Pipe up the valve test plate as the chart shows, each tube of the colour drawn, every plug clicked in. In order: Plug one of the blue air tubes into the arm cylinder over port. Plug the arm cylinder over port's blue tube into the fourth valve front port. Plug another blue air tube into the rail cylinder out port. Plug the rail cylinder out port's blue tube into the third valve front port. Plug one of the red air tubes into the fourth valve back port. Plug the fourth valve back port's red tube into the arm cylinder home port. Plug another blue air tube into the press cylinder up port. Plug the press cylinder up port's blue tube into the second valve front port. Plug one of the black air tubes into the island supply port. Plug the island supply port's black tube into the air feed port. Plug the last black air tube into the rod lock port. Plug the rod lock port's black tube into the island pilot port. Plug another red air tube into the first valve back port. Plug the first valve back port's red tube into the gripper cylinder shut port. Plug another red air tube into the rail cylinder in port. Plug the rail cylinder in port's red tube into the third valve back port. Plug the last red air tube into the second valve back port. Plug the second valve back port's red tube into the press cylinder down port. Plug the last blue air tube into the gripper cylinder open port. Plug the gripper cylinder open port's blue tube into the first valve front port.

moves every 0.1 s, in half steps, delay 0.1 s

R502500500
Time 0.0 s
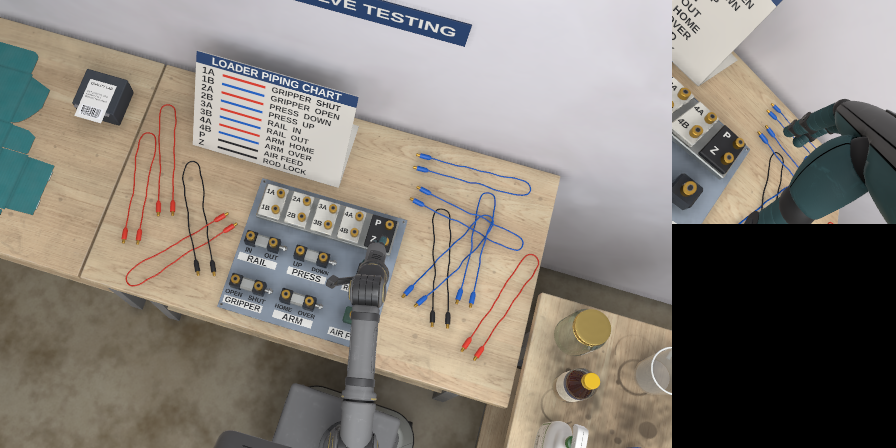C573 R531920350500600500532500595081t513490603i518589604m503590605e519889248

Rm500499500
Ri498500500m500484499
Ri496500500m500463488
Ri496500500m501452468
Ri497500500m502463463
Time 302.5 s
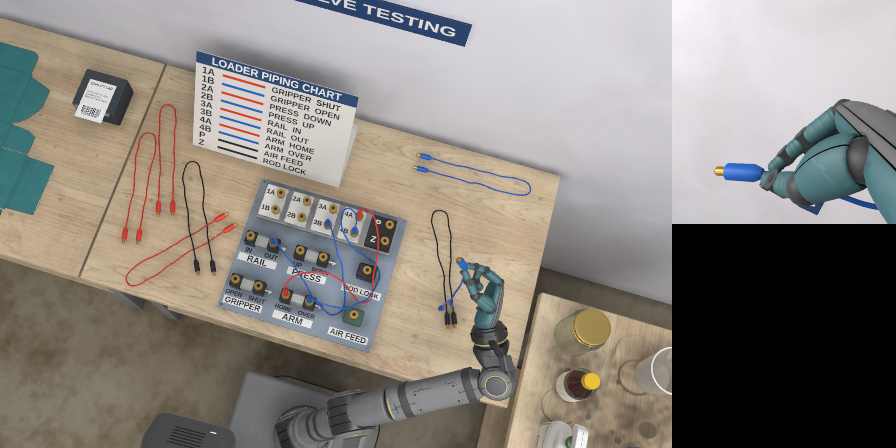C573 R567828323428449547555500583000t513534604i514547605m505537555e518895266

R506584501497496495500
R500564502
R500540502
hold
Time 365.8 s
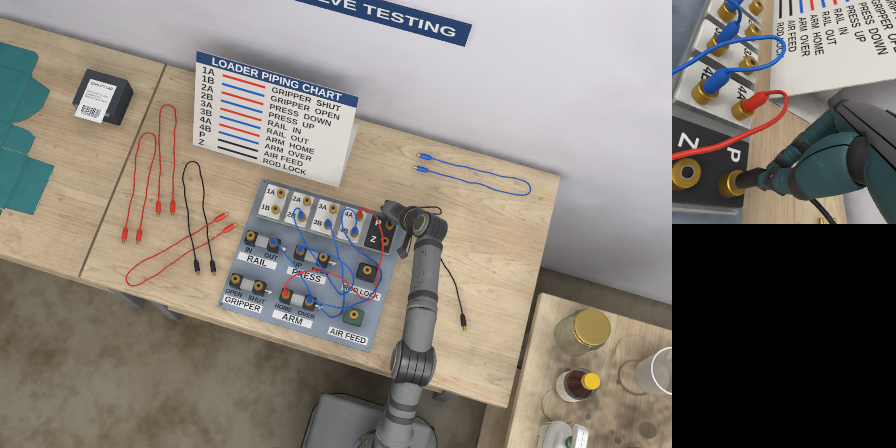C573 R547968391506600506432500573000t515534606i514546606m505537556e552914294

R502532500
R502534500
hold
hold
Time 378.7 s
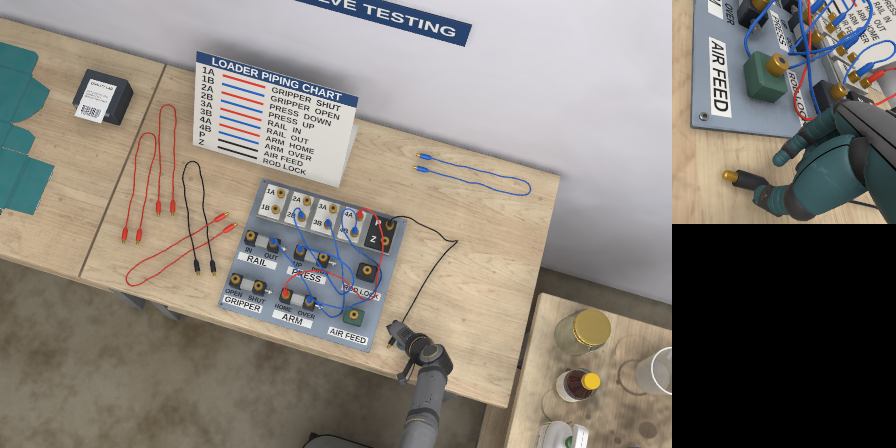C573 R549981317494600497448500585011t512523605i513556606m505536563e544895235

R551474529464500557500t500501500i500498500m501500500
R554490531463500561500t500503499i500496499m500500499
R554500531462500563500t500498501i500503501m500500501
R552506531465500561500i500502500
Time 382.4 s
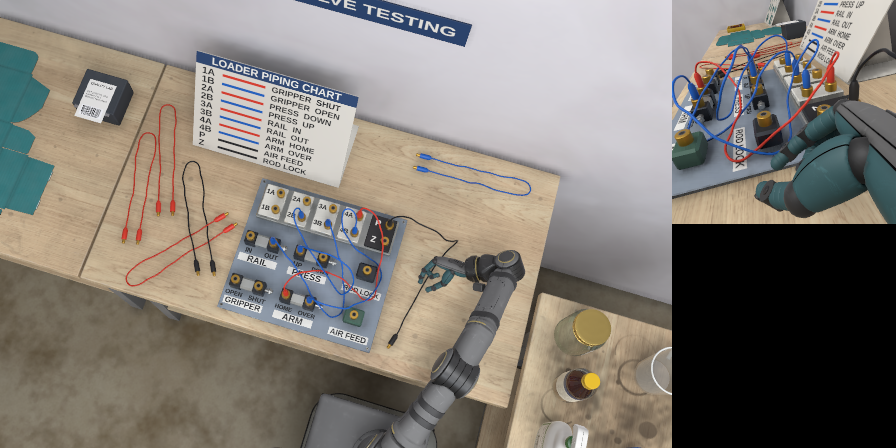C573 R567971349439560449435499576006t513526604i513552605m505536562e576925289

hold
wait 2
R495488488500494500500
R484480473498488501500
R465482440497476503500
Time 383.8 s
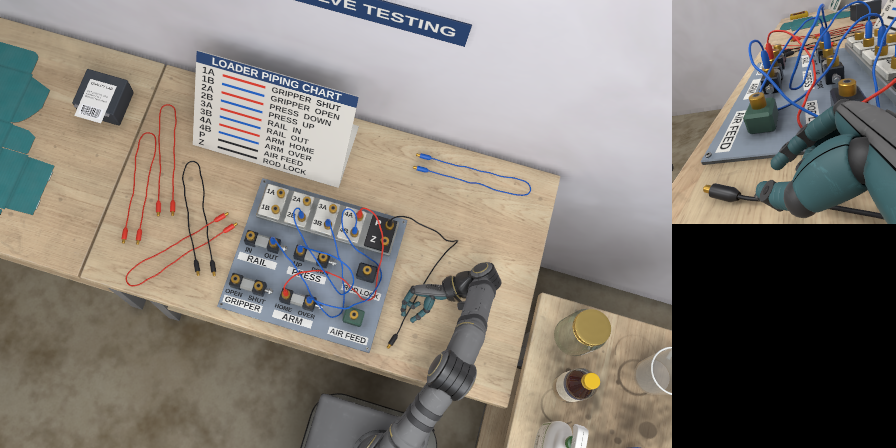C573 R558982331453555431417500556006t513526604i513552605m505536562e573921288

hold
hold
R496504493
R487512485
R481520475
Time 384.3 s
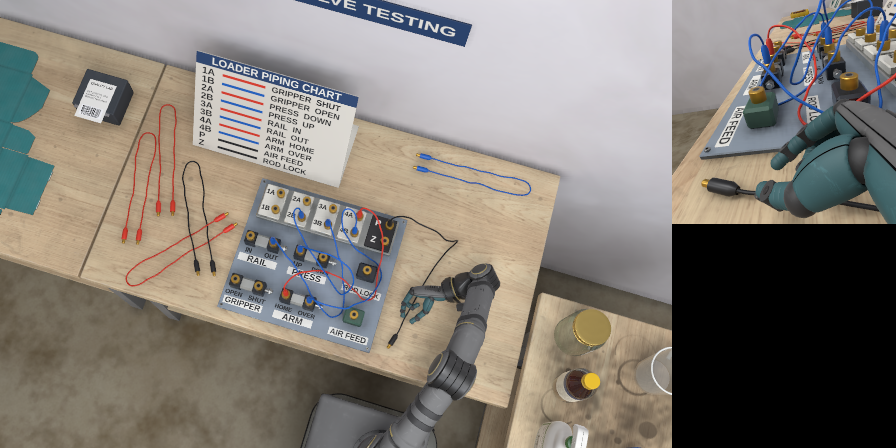C573 R557984330453556431417500556006t513526604i513552605m505536562e573921288

R476526470498498500500
R476530470
R478532472
R485530478
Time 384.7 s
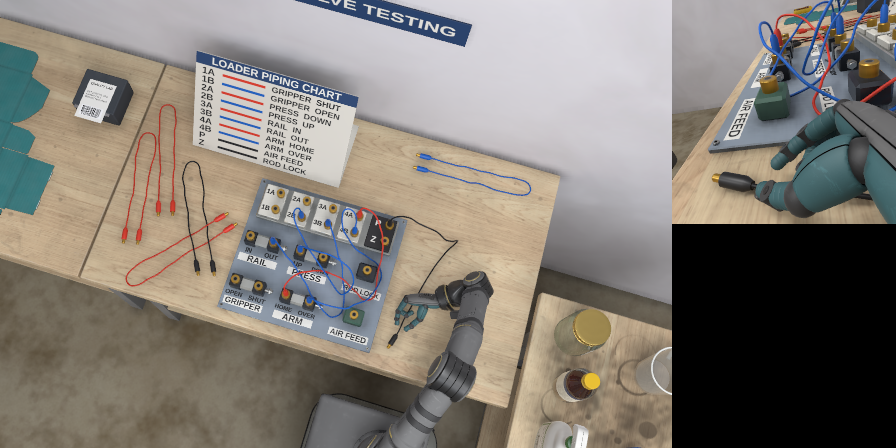C573 R553988326454555431417500556006t513526604i513552605m505536562e573919287

R491524486
hold
R499506498
hold
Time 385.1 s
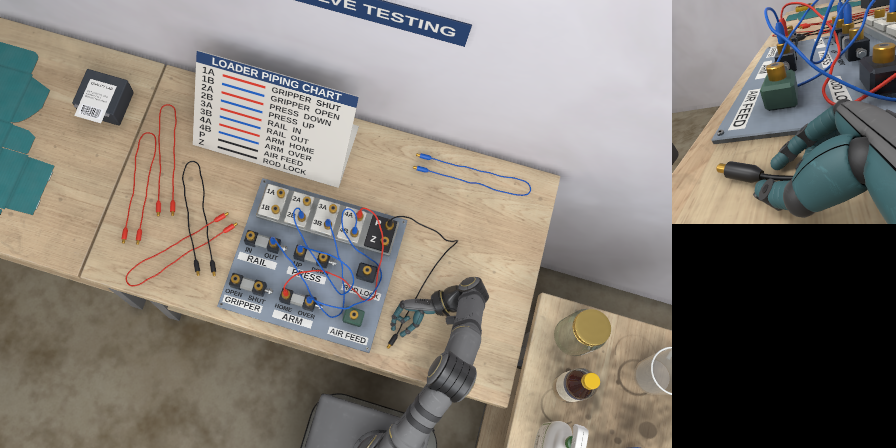C573 R552991324454555430417500556006t514526605i514552605m505536562e573919287

Rt499505500i500497500
hold
R500502498
Rt498505500i500496501
Rt498505500i500496500
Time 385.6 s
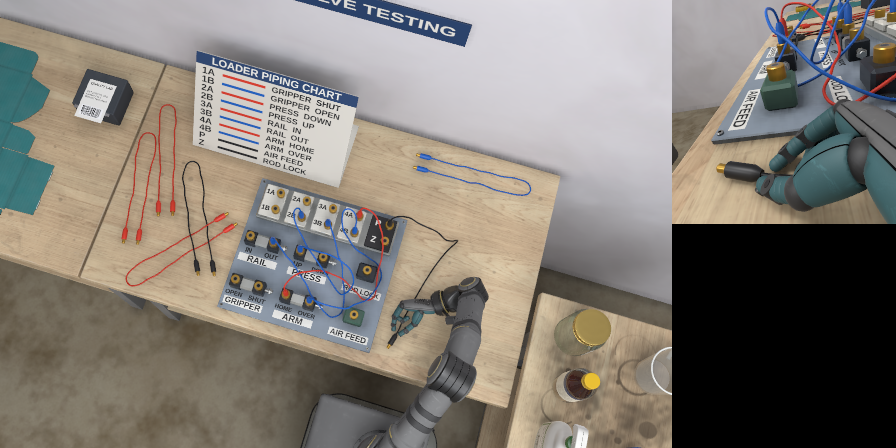C573 R552991324454555431417500556001t514530605i514550605m505536562e573919287

Rt498505500i500495500
Rt499506500i501493499
Rt498507499
Rt499508499i501493498
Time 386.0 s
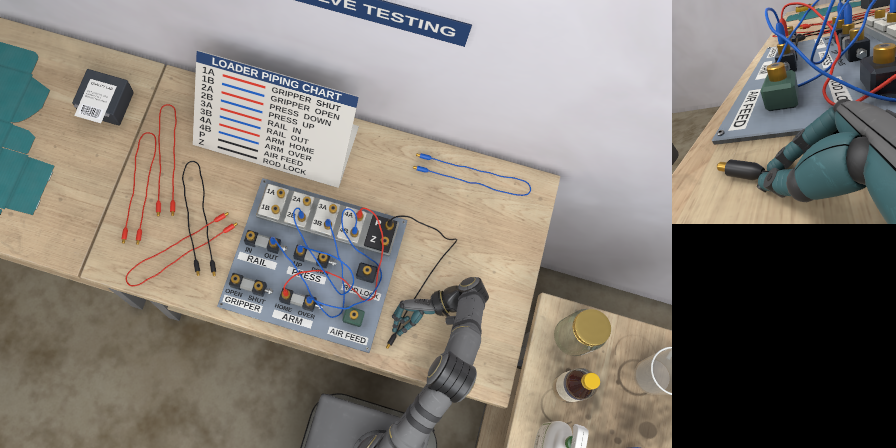C573 R552991324454555431417500556000t514533605i514547606m505536562e573919287

Rt498507498
Rt499511496i501489496m500500499
R500502500500500502500t499515495i502484494m500500497
hold
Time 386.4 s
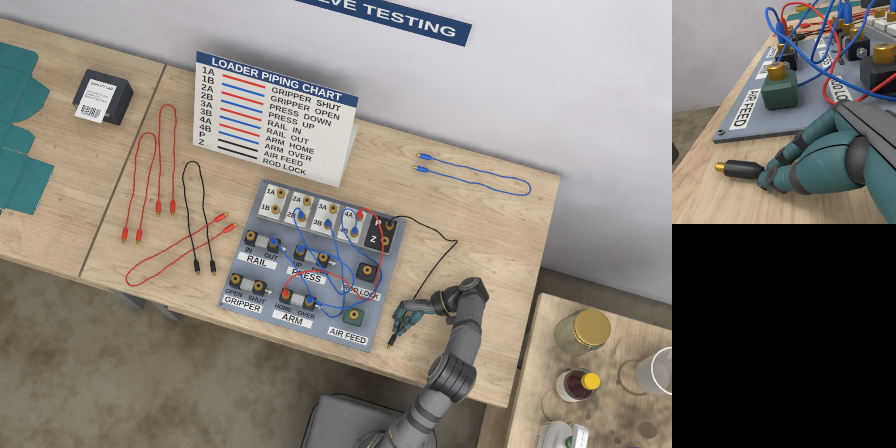C573 R552991324454555430417501555000t514534606i514547606m505536562e573919287

Rm500500497
Rm500500497
hold
Rm500500497
hold
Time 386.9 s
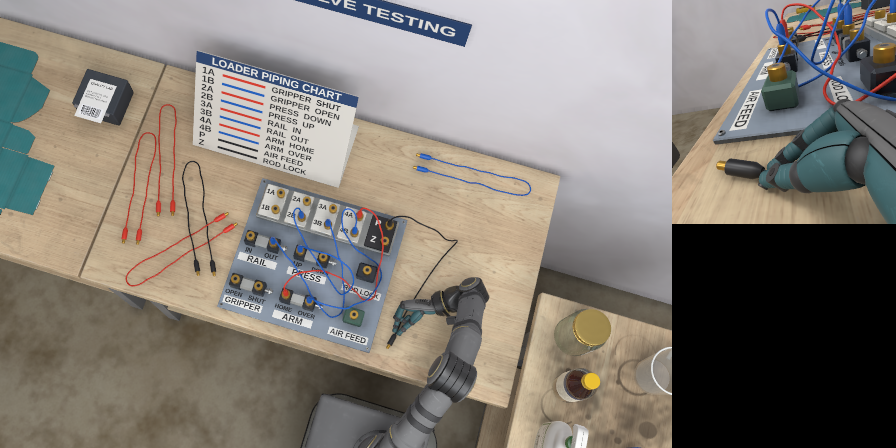C573 R552991323453554430417500555000t514535606i514548607m505537557e573919287

R498498500m500500497
R498478500
R498450500
R500410500t499513496i502485495m500501498
R500382500502498499500t499510497i502488496m500501499
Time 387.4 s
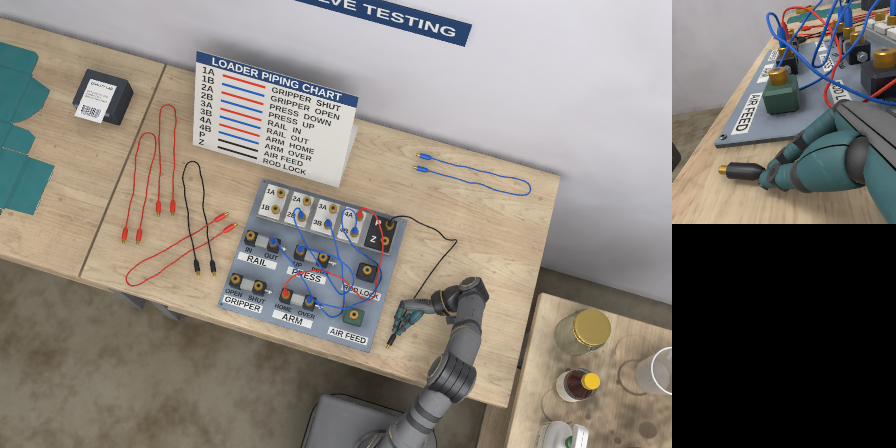C573 R552990323454555430417500555000t514535606i513548607m505537554e572918286

R496360501510488492500t499511497i502487496m500501500
R487352503522476487500t500512496i503486495
R471364508535464482500t500513496i503485495
R458384511546454478500t500514495i503484494
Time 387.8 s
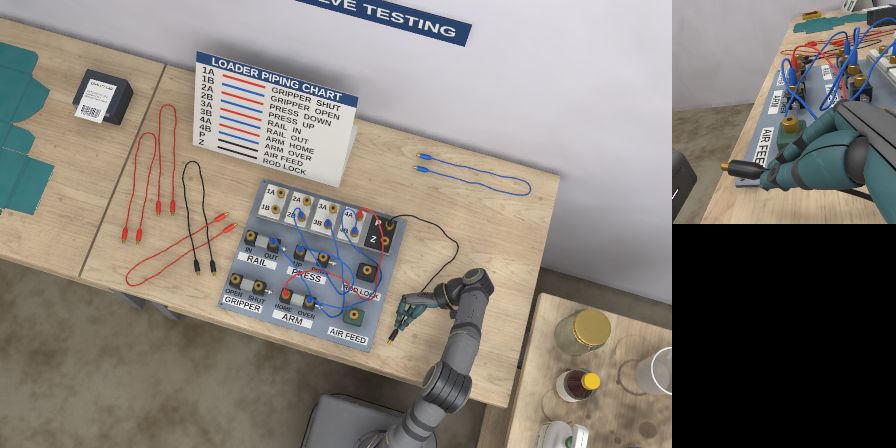C573 R551969324459560431414500551000t514535606i513548607m505538553e567908280

R445412514554448480500i501483494m500500499
R436432518558446481500t499515495
R429452520559446487500
R427466522560446490500
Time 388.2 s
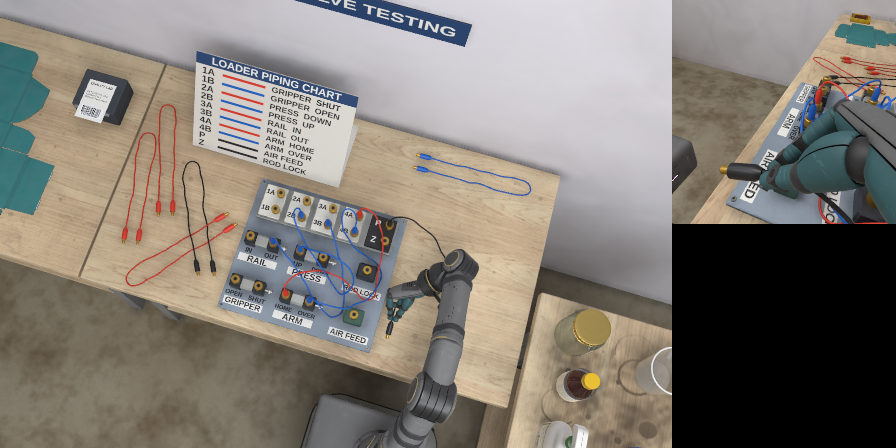C573 R544953326484581443404500527000t513534606i513547606m505538553e558900275

R425480521561446496500t500513496i502487496
R427490520562446500500t500512496i502488496m500500501
R430496518562446507500t500513496i502487496
R434498519562446509500t500514496i502486496
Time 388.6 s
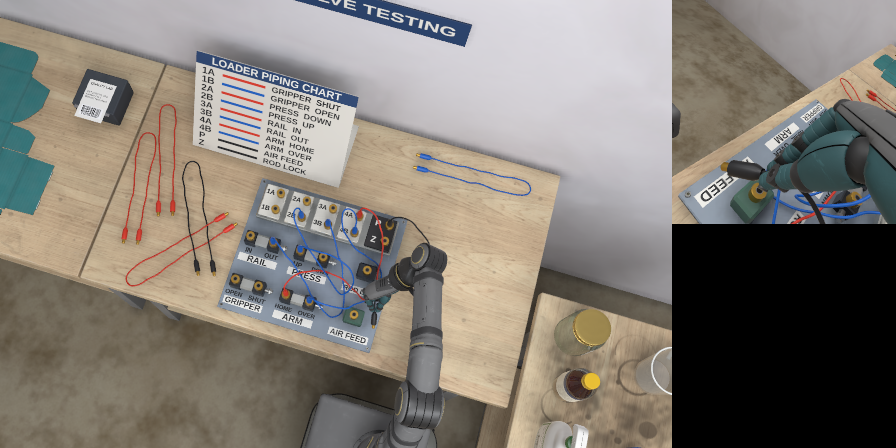C573 R533949331501596471400500497000t514534606i513546606m505538553e551896271

R441502517560446514500t500515495i502486495
R449512515557448518500t501516495i503485495
R465542508547456517500t500514495m500500499
R478572505536466515500t500513496i502486496
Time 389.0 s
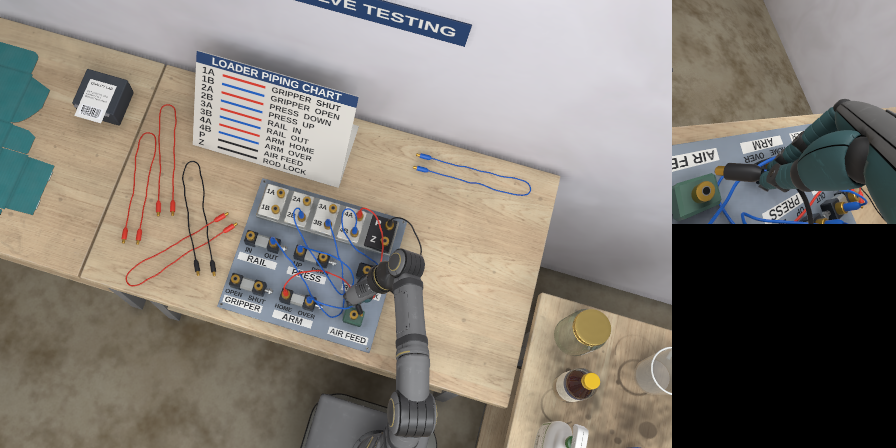C573 R523950334498600505406500467000t513534606i513547606m505538554e548893266

R491586502522480509500t498511497i499490497m501500500
R498578501m500499502
R500550500t500512496i502489496
Rt500513496i502487496
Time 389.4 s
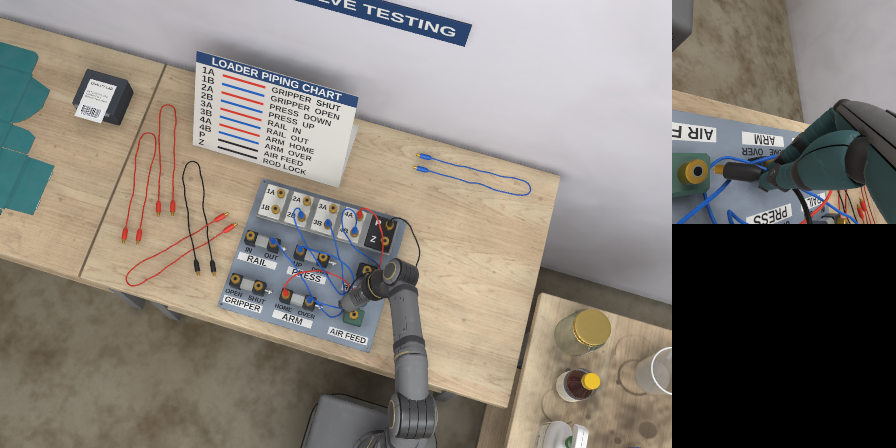C573 R519961336490597520412500453000t513534606i513546606m506538553e548894266

Rt500510497i502490497
R502502500m500500501
R502500500
Rm500500502
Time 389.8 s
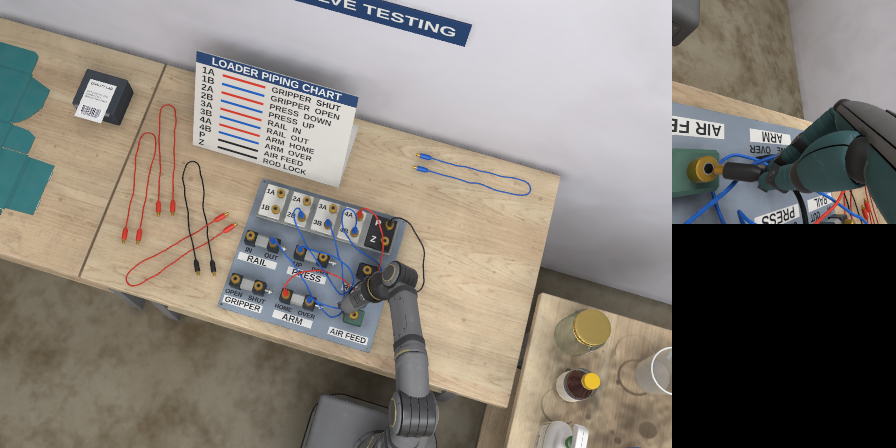C573 R519965336489597520412500453000t514534606i514546606m505537555e549894267

hold
hold
R502500499
R505502497
R505504497
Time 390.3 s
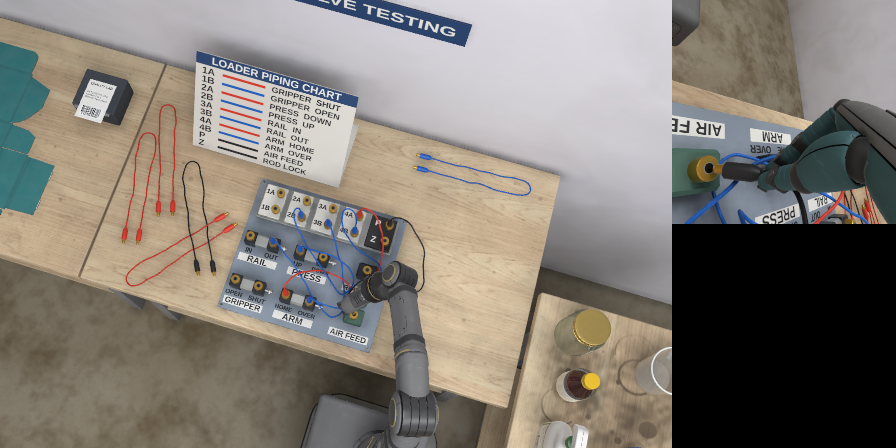C573 R519965336490597520412500453000t514533606i514546606m505537557e549894267

R503506497
R502508499
R502508500
R502508500
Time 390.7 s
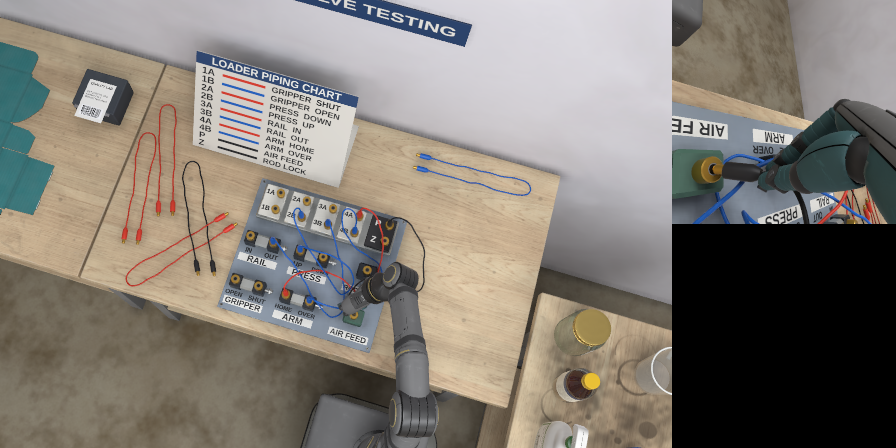C573 R520966335490597520412500453000t514533606i514546606m505537557e549894267

R502508499
hold
Rt499512497i501490497
Ri501489496
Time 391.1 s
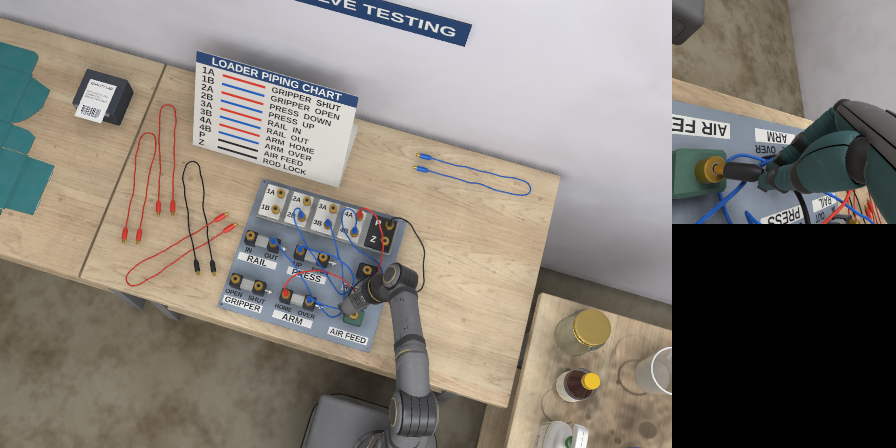C573 R520967335490597520412500453000t514533606i514546606m505537557e549894267

Rt500514496i502488496m500500499
Ri502486495m500500498
Rt501514496i503484495
Rt501515495i503483494m500500498
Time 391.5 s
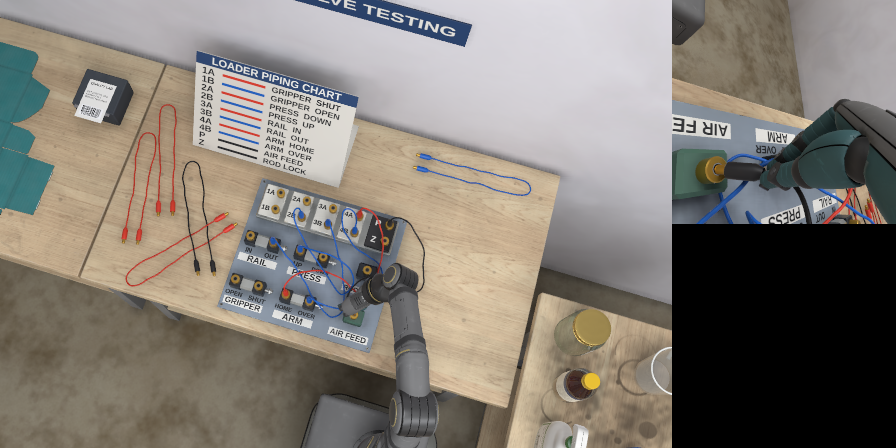C573 R520967335490597521412500453000t513535606i513548607m505537556e549894267

Rm500500498
Rt499515495
Rm500501498
Rt498515495i499485494
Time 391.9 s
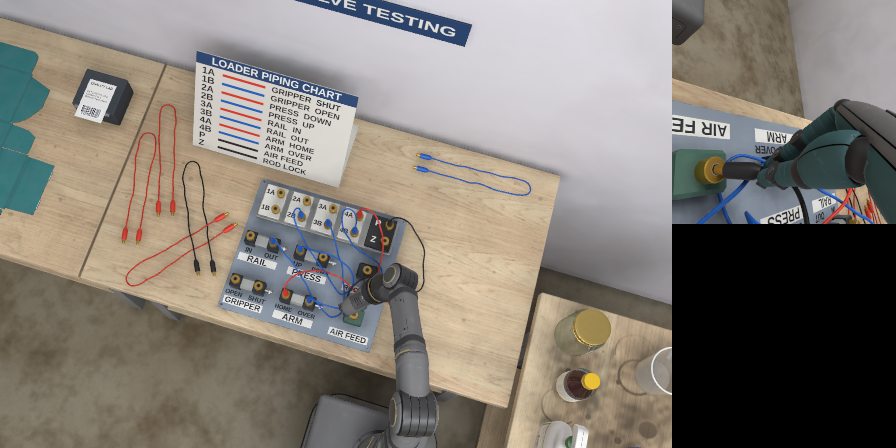C573 R520967335489597521412500453000t516535606i517547607m505537554e549894267

R507502498t498514496i499486495
R510502494t498513496
R514500491t499512496i501486495m500500501
R517502488
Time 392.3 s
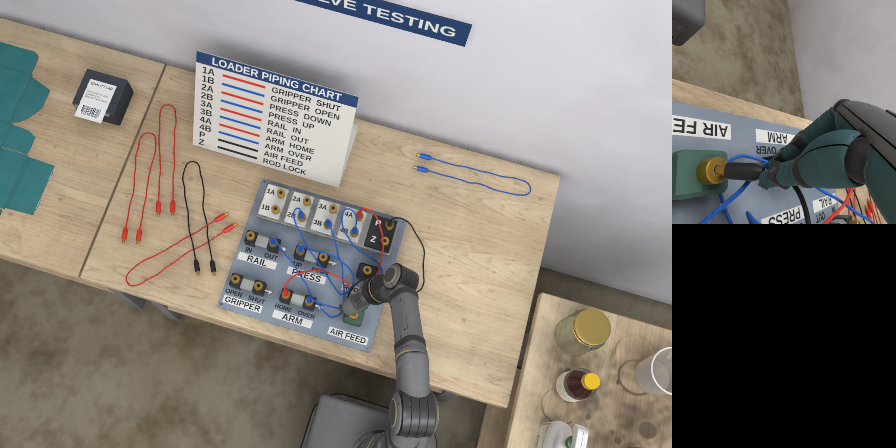C573 R520967335489597521412500453000t514535606i515547607m505538553e549894267

R520504486i501487496
R517504488498500500500t500511497m500499501
R514506493487500493500
R506508499474500488500
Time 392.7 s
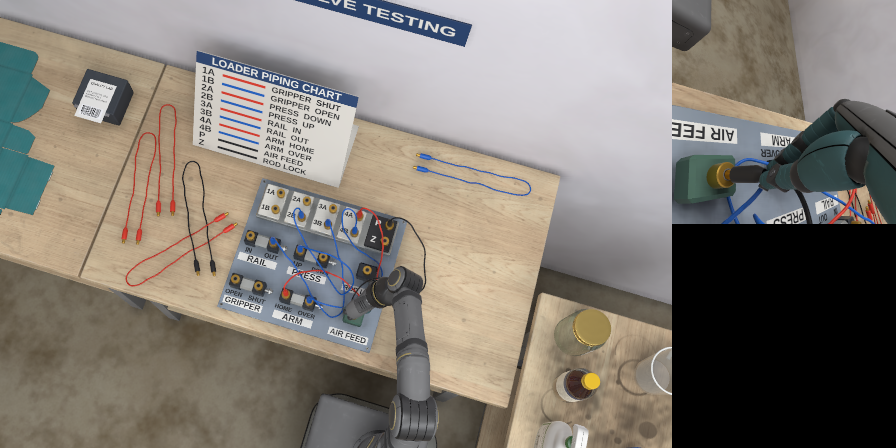C573 R522966333489597521412500453000t513535606i514547606m505538553e549893265

R503508505473500485500m500500501
hold
hold
hold
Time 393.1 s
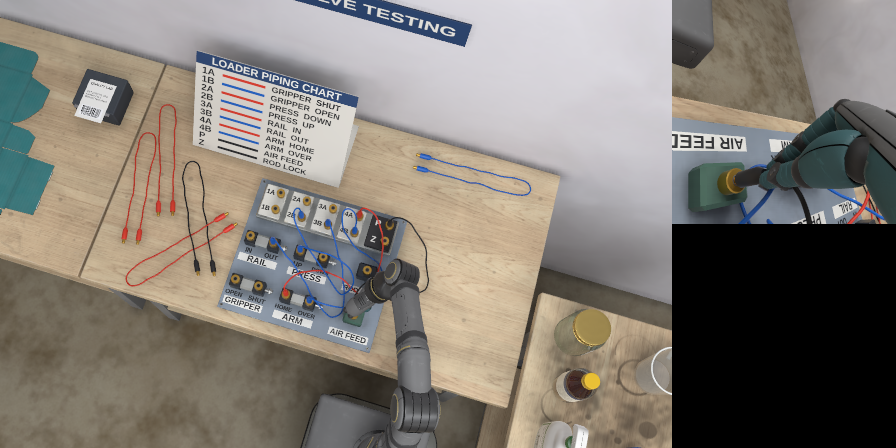C573 R523967332496600509412500453000t514535606i514547606m505537555e550895269

hold
R500506500
R499508498m500500501
R499514498
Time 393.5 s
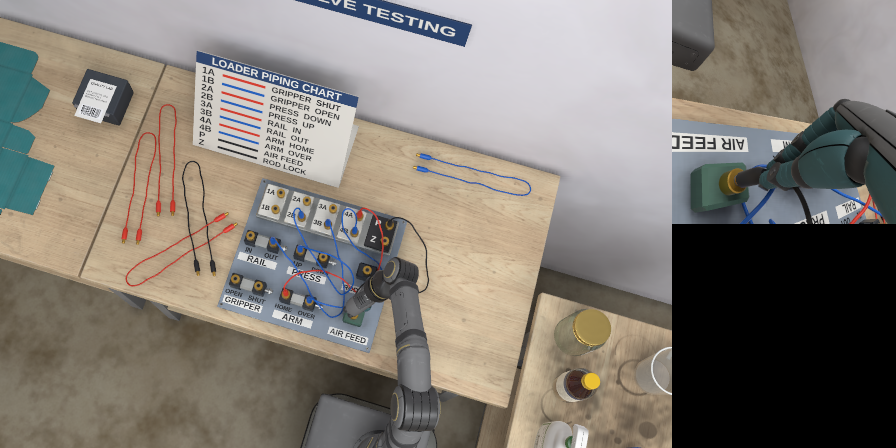C573 R523967332496600508412500453000t514535606i514547606m505537555e550895270

R500518498
R502522500
R502526500
R503528503
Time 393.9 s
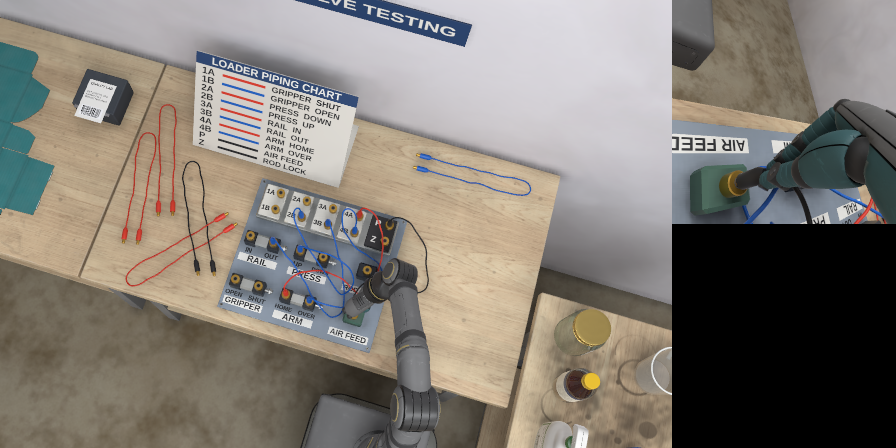C573 R523968332496600508412500453000t514535606i514547606m505537556e550895270

R501528502
R504524501
hold
hold
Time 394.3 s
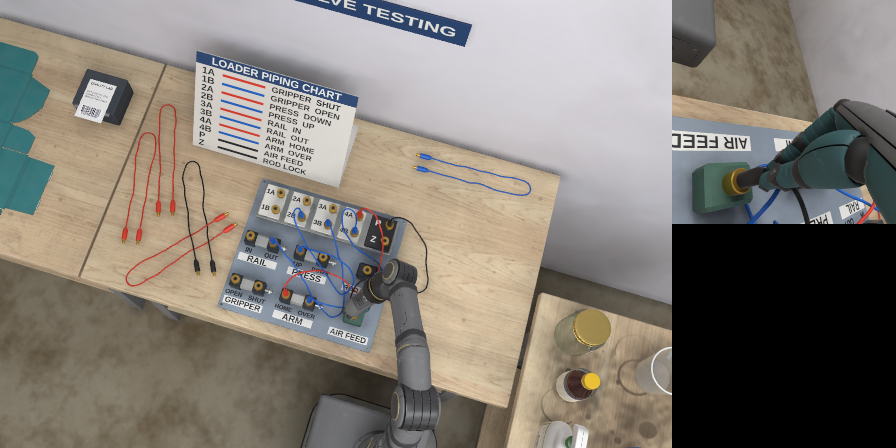C573 R523969332496600508412500453000t513534606i514546606m505537556e550896270

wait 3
R502514500t500510497i501490497
R502508500t500503499i500497499m500500502
R502500500t500495499i500504499m500499506
R504492499t500492498i499507499m500499506
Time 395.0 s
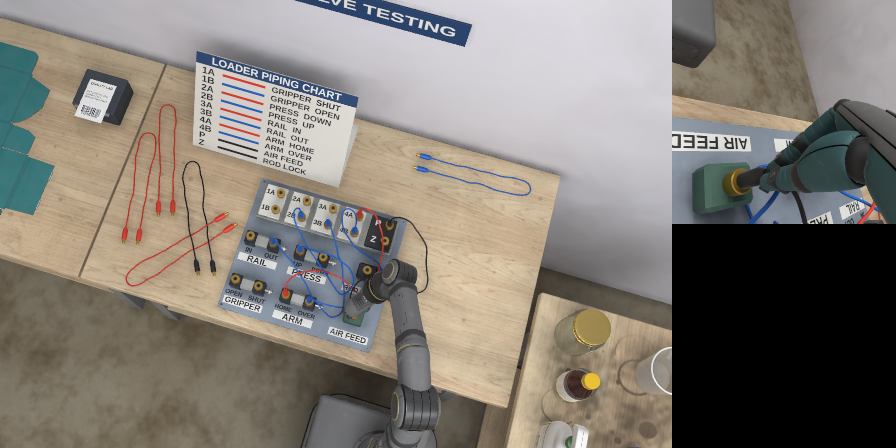C573 R523969332496600508412500453000t512533606i513546606m505537557e550896270

R512476486t500492498i499508498
R514456475
R509428471493502496500t500497500i500502500
R497410479483506492500
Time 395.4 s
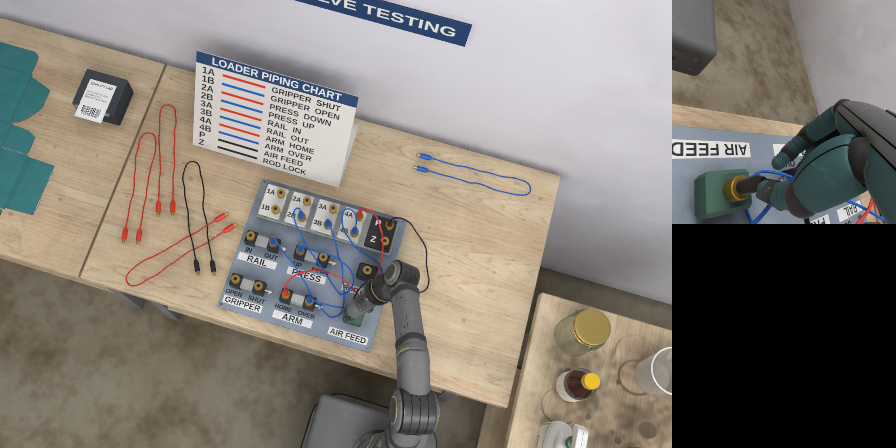C573 R524965330496600508412501453006t512526604i513553604m505536562e549894268

R487422493476508488500
R481450504474510488500
R486478507481506491500
R493494504489504495500
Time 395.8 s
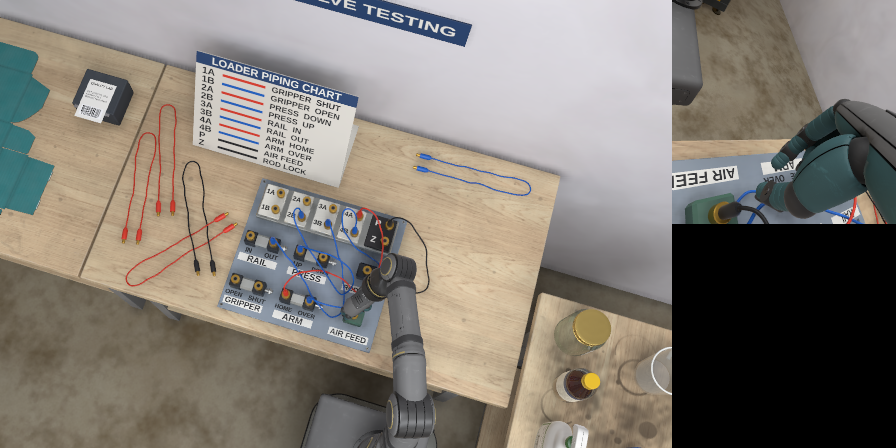C573 R523954328502600498410501456007t512525604i513553605m505536562e547893266

hold
hold
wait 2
B501505500
B502514500
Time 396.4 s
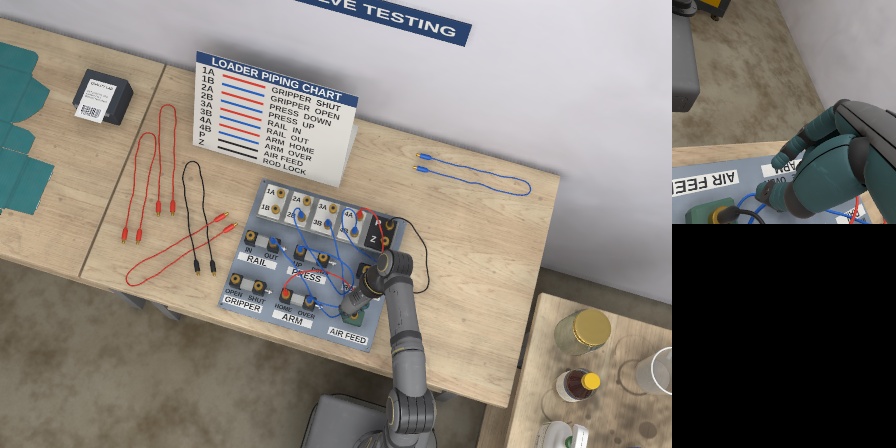C573 R522953328504600493409501458007t512525604i513553605m505536562e548894268

B504525500
B506535500
B508544500
B510553500
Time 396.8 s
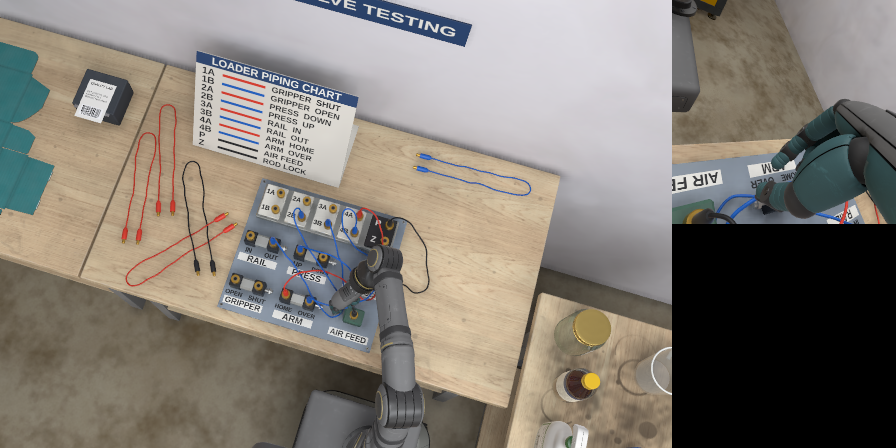C573 R514953332504600493409500458007t512525605i513553605m505536562e540894272

B511560501
B512566501
B512570501
B513572500
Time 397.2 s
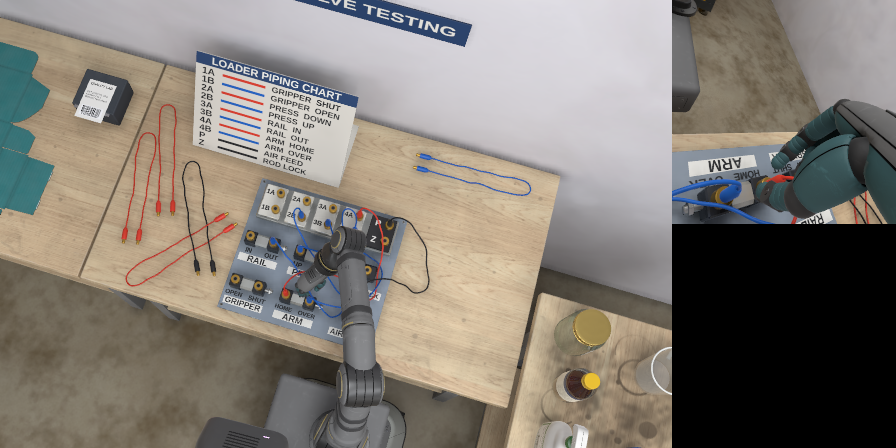C573 R496953341504600493409500458007t512525605i513553605m505536562e519894283

B513573500
B513573500
B512571500
B512568500
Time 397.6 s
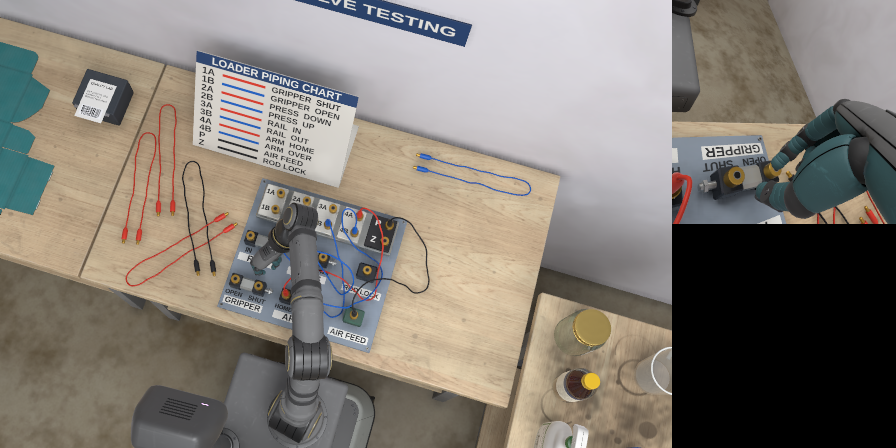C573 R467953356504600493409501458007t512525604i513553605m505536562e493894296

B511562500
B510556501
B509548501
B507539500
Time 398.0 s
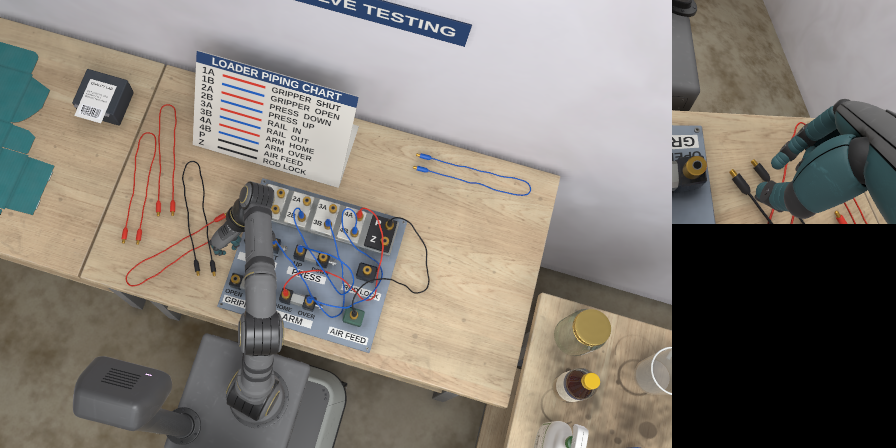C573 R444953368504600493409501457007t512525604i513553605m505536562e470894308

B505529500
B503518500
B502508500
hold
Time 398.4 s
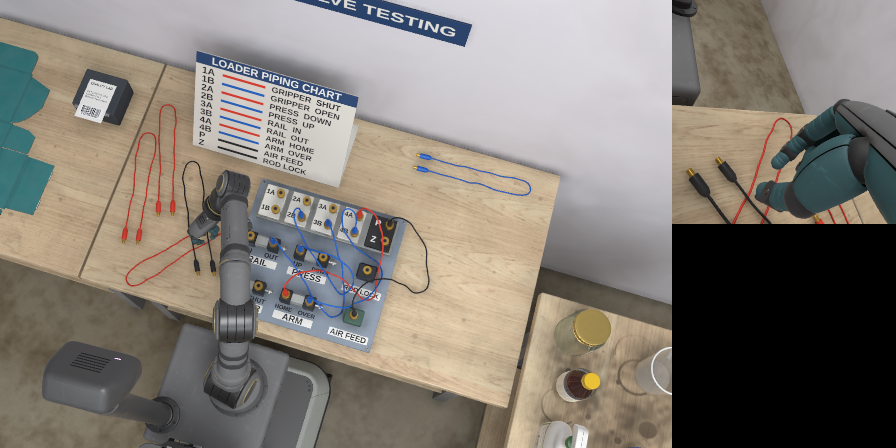C573 R432953374504600493410501457007t512525604i513553605m505536562e458894314

hold
hold
hold
R493500504489504495500
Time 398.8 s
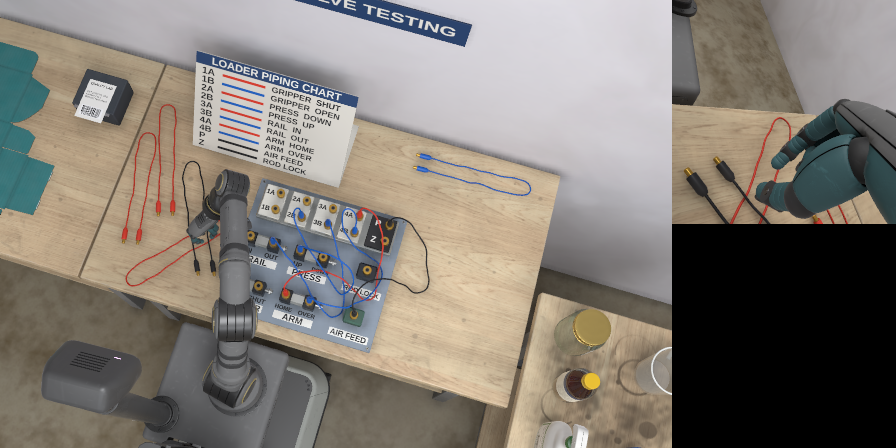C573 R432953374504600493409501457007t512525604i513553605m505536562e458894314

R481500510478508491500
R465506518462512485500
R451514525451516480500
R442530529442520478500
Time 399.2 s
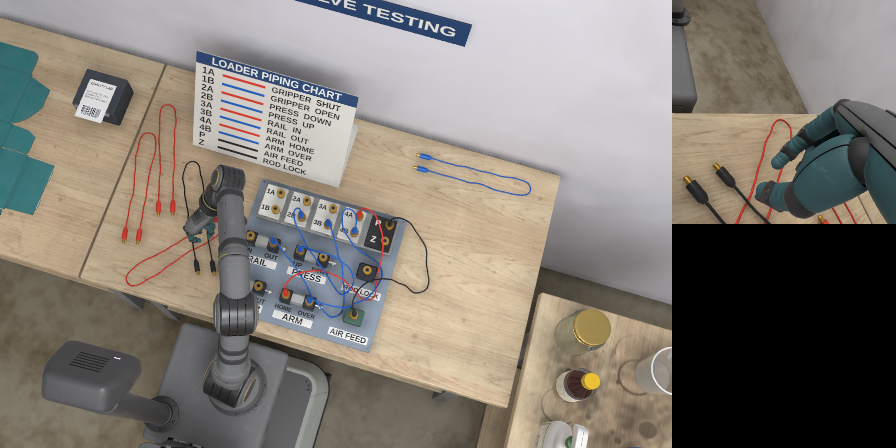C573 R430953375507598483408500460007t512525605i513553605m505536562e459897319

R437548530433522478500
R446574528431522479500
R460594521432522482500
R478610513450516486500
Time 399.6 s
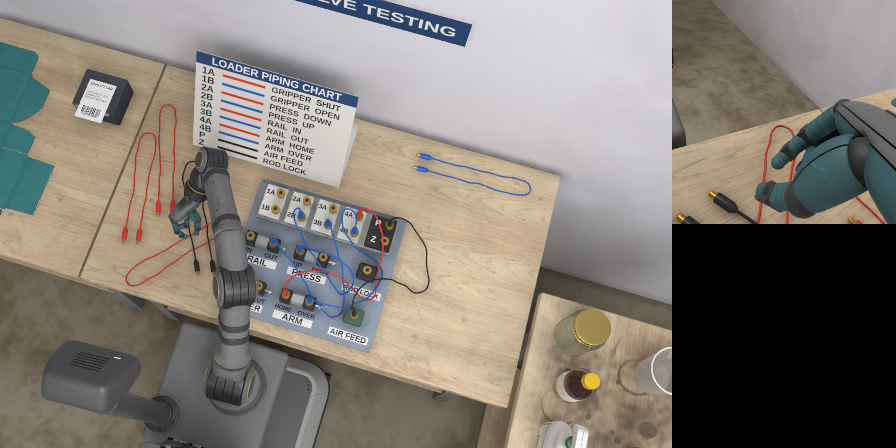C573 R421958378514588454405500469007t512525605i513553605m505536562e456910337

R490616506469510491500
R498604501
R500582500496502499500
R502550499
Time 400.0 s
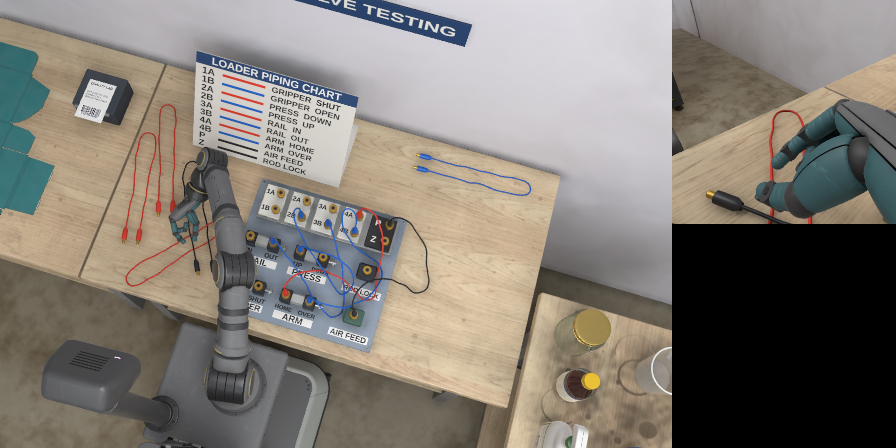C573 R417977380516570431402500478007t512525604i513553605m505536562e454924347

hold
hold
hold
hold
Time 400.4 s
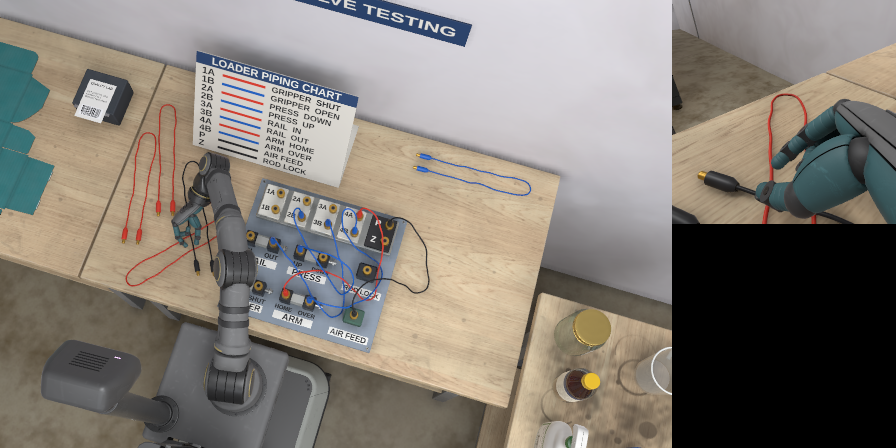C573 R417983379516570430402500478007t512525604i513553605m505536562e454927348

R503508488
R506518477
R508532465
R509538463
R509538469
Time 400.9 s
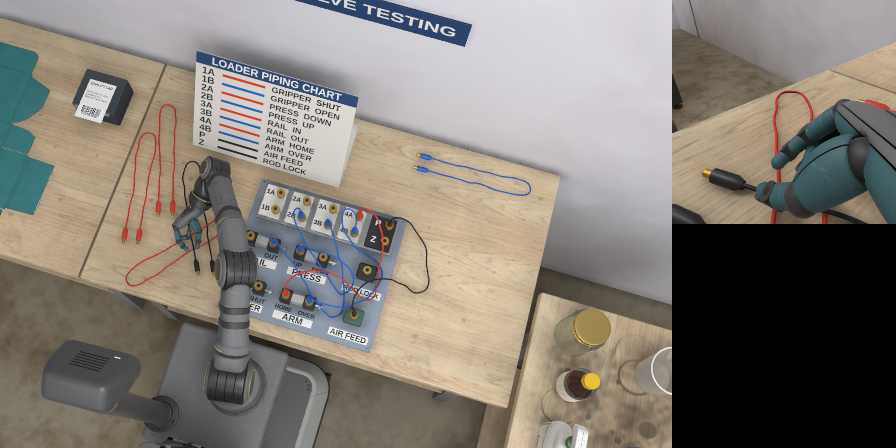C573 R418986377516570430402500478007t512525604i513553605m505536562e455925347

R507530479
R504518491
hold
R500504498t499500500
